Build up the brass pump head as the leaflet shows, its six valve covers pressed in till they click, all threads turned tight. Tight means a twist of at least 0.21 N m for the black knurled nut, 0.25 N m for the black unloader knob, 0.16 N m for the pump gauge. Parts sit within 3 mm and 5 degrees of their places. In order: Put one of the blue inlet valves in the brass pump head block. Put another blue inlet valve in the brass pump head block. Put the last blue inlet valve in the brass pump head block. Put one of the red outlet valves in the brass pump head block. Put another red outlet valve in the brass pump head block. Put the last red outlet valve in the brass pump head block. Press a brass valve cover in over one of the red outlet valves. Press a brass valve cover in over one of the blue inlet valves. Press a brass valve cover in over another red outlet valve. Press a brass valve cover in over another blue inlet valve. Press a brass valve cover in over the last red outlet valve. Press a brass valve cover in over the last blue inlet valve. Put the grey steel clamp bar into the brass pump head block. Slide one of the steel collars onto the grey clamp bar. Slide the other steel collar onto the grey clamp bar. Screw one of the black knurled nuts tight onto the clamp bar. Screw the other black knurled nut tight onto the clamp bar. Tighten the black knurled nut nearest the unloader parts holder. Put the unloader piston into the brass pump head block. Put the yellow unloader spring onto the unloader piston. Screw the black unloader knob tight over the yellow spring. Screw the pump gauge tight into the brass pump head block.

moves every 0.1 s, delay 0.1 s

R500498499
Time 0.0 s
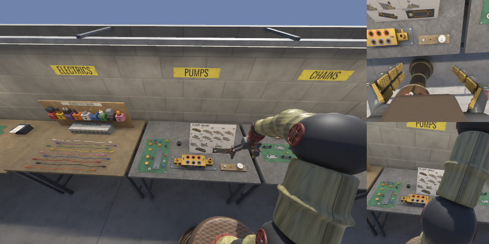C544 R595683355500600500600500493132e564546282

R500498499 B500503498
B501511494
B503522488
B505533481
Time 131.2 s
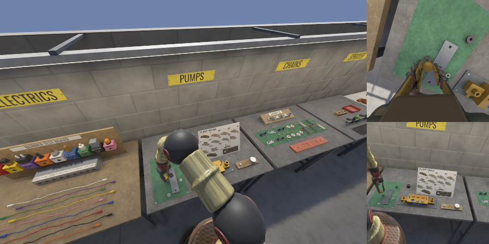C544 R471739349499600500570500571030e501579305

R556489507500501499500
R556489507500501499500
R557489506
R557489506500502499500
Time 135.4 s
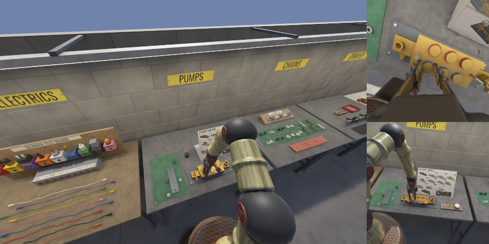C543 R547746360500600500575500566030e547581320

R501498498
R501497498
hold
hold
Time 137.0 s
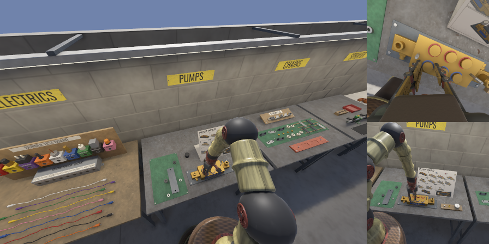C544 R547745358500600500575500566037e547579317

R498467499500501500500
R492459497500502500500
R476464497500505500500
R460479493500507500500
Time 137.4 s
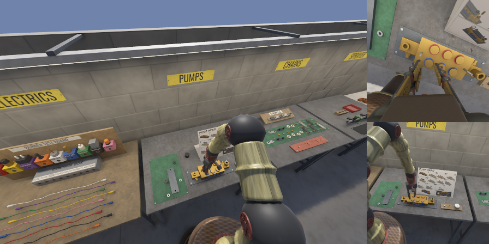C544 R542732358500600500577500563038e543569309

R449496493499509500500
R447506493500509501500
R447512493500509501500
R449513492500509501500
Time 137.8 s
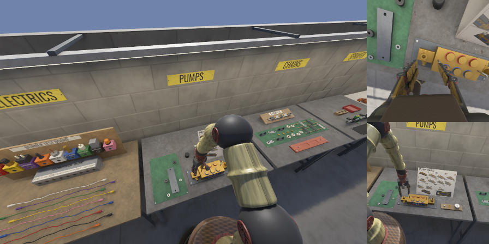C544 R522733355501600500585499553065e532570308

R449513492500509501500
R449513491500509501500
R448513492500508501500
R448514492500508501500
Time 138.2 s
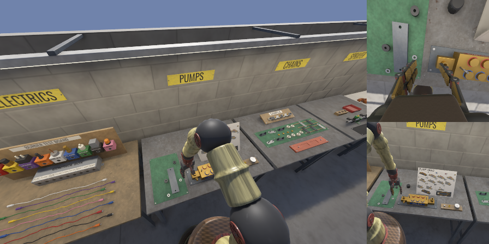C544 R501738353501600500590499543065e518575309

R448515493500509501500
R450515493500509502500
R459519494500508502500
R471523495500506501500
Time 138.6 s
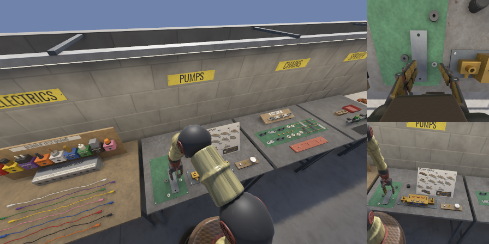C544 R482745351501600500595499531065e506582310

R485522497
R495515498
R501507499
hold
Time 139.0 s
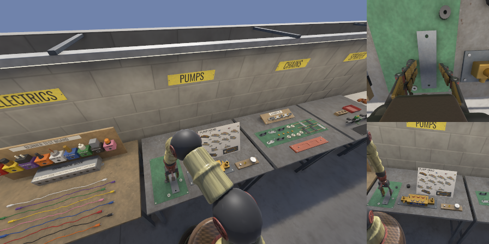C544 R478752350501600500596499529065e502588311

hold
hold
hold
R503499490
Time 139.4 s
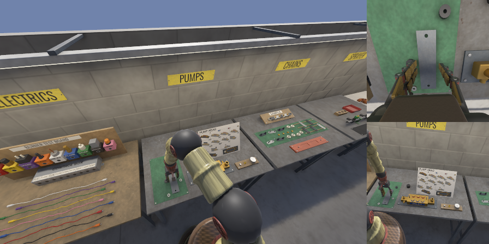C544 R478752350500600500596500529065e502588312

R505500482
R507501478
R506503483
R503506490
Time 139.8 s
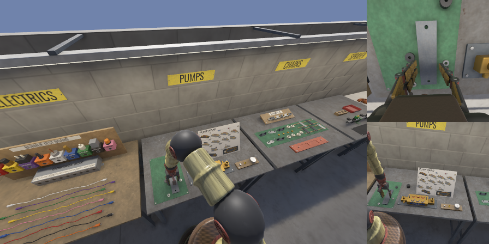C544 R480753344500600500596500529065e501587310

R501509496
R501510499
R501509500
R501507499
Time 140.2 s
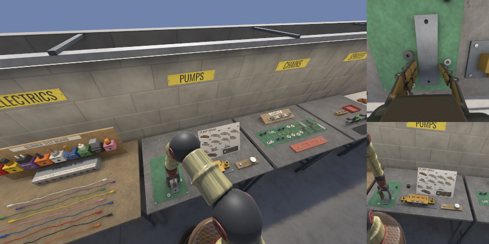C544 R480758343501600500596500529065e500591311

R501504499
R501501499
hold
hold
